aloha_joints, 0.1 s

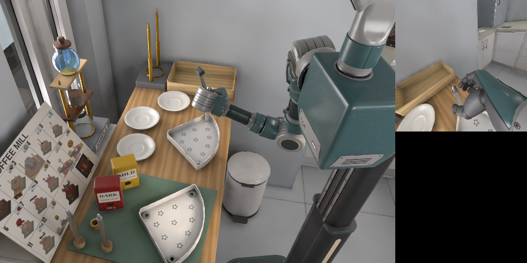R joints -11 8 26 113 -46 -105 142, 249 -516 156, 22 -69 -69, -96 -30 -1, 44, tips 15 17 125, 21 76 126, 4 76 125, -13 76 122, -27 79 109. Torso joints 894. Base. Camera 463 564 993, -12 -72 -69, -99 11 5
[-0.199, 0.141, 0.454, 1.973, -0.807, -1.829, 2.470, 0.46, 0.015, 0.017, 0.125, 0.021, 0.076, 0.126, 0.004, 0.076, 0.125, -0.013, 0.076, 0.122, -0.027, 0.079, 0.109, 0.894, 0.000, 0.000, 0.000]

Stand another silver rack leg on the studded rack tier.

[-0.199, 0.141, 0.454, 1.994, -0.811, -1.844, 2.454, 0.45, 0.015, 0.017, 0.124, 0.021, 0.077, 0.126, 0.004, 0.076, 0.125, -0.013, 0.077, 0.122, -0.027, 0.079, 0.109, 0.894, 0.000, 0.000, 0.000]
